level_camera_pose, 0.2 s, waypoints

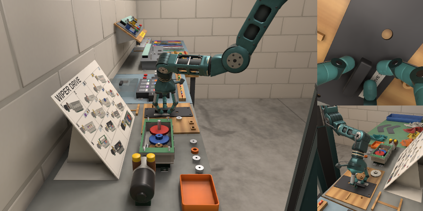R 23 452 1007, 0 100 0, 2 0 -100, 30, tips 0 -32 152, 16 9 152, -17 10 152. Base. Camera 1329, -1 39 92, 100 2 0
R506613502500600500502500400030t500500500i500500500m500500500 B500500500

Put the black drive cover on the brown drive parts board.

R506606502500600499504499400036t500503500i505502501m495503501
